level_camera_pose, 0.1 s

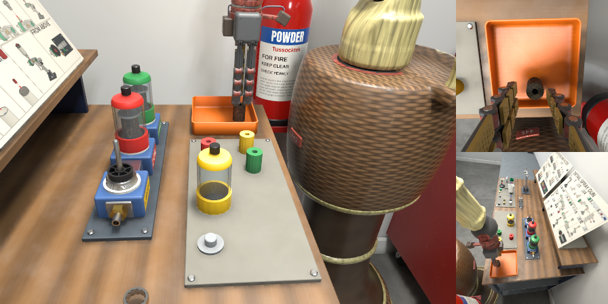R 39 302 752, -1 100 0, -10 0 100, 43. Camera 1242, 2 53 85, 100 -3 0
R510575438499600500490500600043

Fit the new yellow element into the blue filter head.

R510572430499600500490500600044
